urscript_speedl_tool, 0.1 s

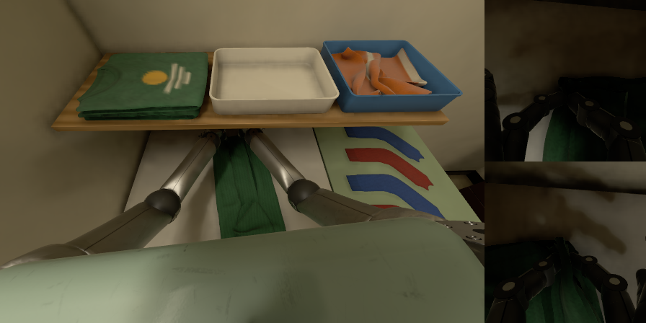R 30 707 591, 4 89 45, 99 -11 13, 0, tips 0 -10 146, 23 88 140, 0 8 148, -23 86 141. L -139 713 563, -16 90 40, 99 12 11, 0, tips 0 11 144, 23 -84 143, 0 -6 147, -23 -86 142. Base. Head -6 59. Camera 1486, 0 86 52, 100 0 0

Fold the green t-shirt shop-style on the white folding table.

speedl(in_tool([-0.004, 0.043, -0.029, 0.00, 0.11, 0.02]), a=5) # right
rq_move(255) # right
set_thumb([0.000, 0.000, 0.000]) # right
set_index([0.000, -0.016, 0.008]) # right
set_middle([0.000, 0.000, 0.000]) # right
set_ring([0.000, -0.020, 0.010]) # right
speedl(in_tool([0.002, -0.007, -0.041, -0.10, 0.12, 0.07]), a=5) # left
rq_move(255) # left
set_thumb([0.000, 0.000, 0.000]) # left
set_index([0.000, 0.000, 0.000]) # left
set_middle([0.000, 0.000, 0.000]) # left
set_ring([0.000, 0.000, 0.000]) # left
set_base([0.000, 0.000, 0.00])
set_head([0.00, 0.00])
